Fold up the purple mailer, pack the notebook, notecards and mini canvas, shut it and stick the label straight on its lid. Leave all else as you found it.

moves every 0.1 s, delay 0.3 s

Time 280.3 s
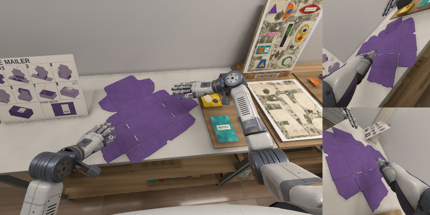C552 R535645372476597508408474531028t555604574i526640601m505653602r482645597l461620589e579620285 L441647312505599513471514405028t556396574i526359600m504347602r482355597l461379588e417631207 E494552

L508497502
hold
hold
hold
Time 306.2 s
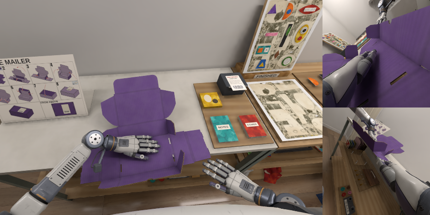C551 R557672283471593524429463559028t555604574i526641600m505653602r482645598l460623585e577611184 L471674316529596504405529492030t556396574i527357597m504346602r483356599l460377585e397625245 E494552

Ri500501499 Lr499500497
Ri500501499 Lr500503500
L497512500m501523519r500501498
Ri500502497 L499512502r500499498
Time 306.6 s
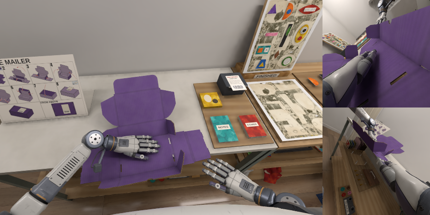C551 R556671283471593524429463559028t555604574i527641601m505653602r482645598l460623585e577611184 L471674316528596504405529492030t556396574i527357597m504346601r482355598l460377585e397625245 E494552

Ri500501498 L500511503r500499499
R500501501i500502497 L501511504r500500502
Ri500501499 L502512505i499503503m498523519
Ri500501499 L503512506m497523519r500501503
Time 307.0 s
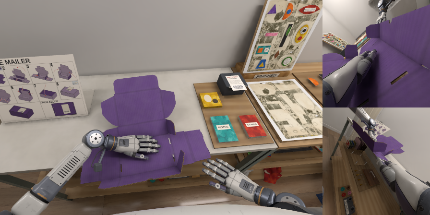C551 R556671283471593524429463559028t555604574i527641600m505653602r482645598l460623585e577611184 L471674317528596504404529492030t556396574i527356596m505346601r482356596l460377585e397625246 E494552

Ri500501499 L503512505i498503503m496523519r500502503
Ri500502497 Li498502503r500501502
Ri500502497 Lm495523519r500499500
Ri500501499 Lm494523519
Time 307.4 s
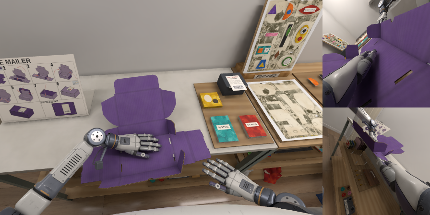C551 R557671283472593524429463559028t555604574i527641600m505653602r482645598l460623585e577611185 L472674319529596504405529493029t556396574i528357597m509347602r482356597l460377585e399625248 E494552

Ri500501499 Li498502502
R501513502 Lm493522519
R502533502i500501498e499509509 Li498501502m492522519
R501537509e502513516 Li498501502
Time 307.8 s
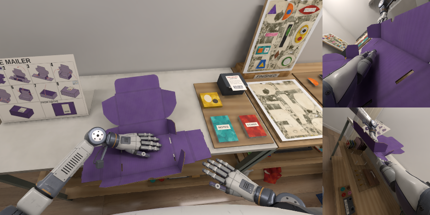C551 R557671283472593524429463559028t555604574i526641600m505653602r482645598l460623585e577611185 L473674319530595504405530493029t556396574i528357598m510348602r482355597l460377585e399626248 E494552

R498522523 Lm491522519
R496499526i500501499 Li498504504m491522519
R496479516i500501499 Li499505505m490522518
R498465508499496499500 Li499504504m490522519
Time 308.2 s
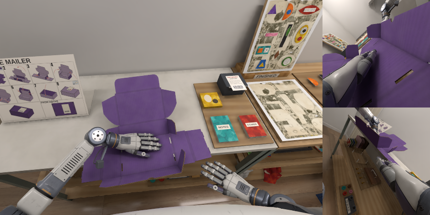C551 R557681284471593524429463559028t555604574i526641601m505653602r482645598l460623585e577614188 L473674319530595504405530493030t556396574i526356597m509347602r482355597l460377585e399626248 E494552

R498458510497489496500i500502498 Li500502501m489522518
R495456514496483494500i500503496 Li501501500m489522518
R489456515496480493500m499502497e550493536
R480460513496479493500i500501499m499503497 Li502502502
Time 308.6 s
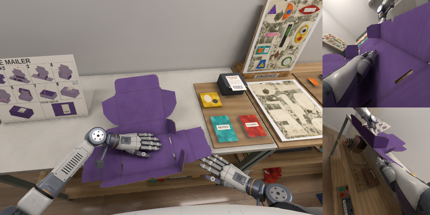C551 R555677290471593523428463559028t555604574i526641600m505653602r482645598l460623585e581615192 L473674319530595504405530494029t556396574i525357598m508347602r482355597l460377585e399626248 E494552

R471465511496480493500i500500499 Lm490522518
R465473508497482494500 Li502502503
R460483505498485495500i500501498m501504496 Lm490522518
R459493502499489497500
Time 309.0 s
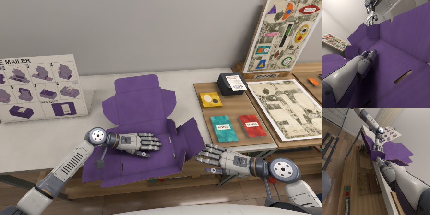C551 R552659294476596512413473541027t555604574i526642599m504651604r482645598l460623585e600612205 L473674319529596504405529494030t556396574i525357596m506347602r482355597l460377585e399626248 E494552

R464502499m502503496e485516517 Li502501502
R470508497m502500499e482515504 Lm489523518
R476510497m502501499e483512499 Li502501501
R483509498m503502498
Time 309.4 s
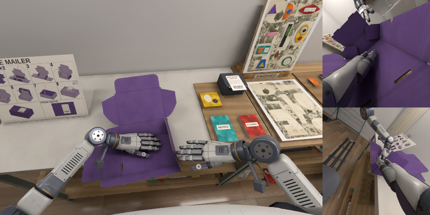C551 R535649297484599503403483518029t555604574i526643597m503654602r482645598l460623585e605617224 L473674319529596504405529494030t556396574i526357597m505347602r482355597l460377585e399626248 E494552

Lm490522517
R512499504m503502497 Lm490522517
R540490510500499500500m503501498
R561490515500498500500e532474498
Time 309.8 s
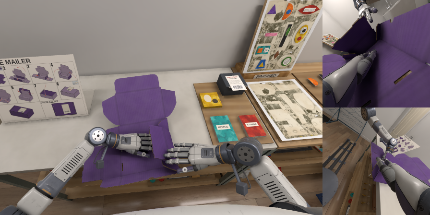C551 R525651295483598503403482517030t555604574i526643597m503655600r482645598l460623585e598622225 L473674319529596504405529494029t556396574i527357598m504347602r482355597l460377585e399626249 E494552

R569498518500496502500m502500500e527476498 Li502500499
R570502521500494503500m501500499e522480504 Li502500499
R569498524500493504500m499502497e520483514 Li502500499
R560485529500492504500m498502498 Li502500498
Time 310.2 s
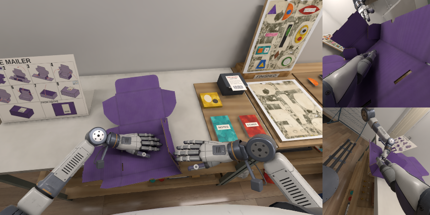C551 R538648298482598503403482516030t555604574i526643597m506654601r482645598l460623585e606616224 L473674319529596504405530494029t556396574i527357598m504347602r482355597l460377585e399626249 E494552

R548469535500491503500m498501498 Li502500497m490522518
R532467531500492502500m499502498 Li502499496
R515482518m499500500 Li502498496
Rm500499501 Li501500497m491522518
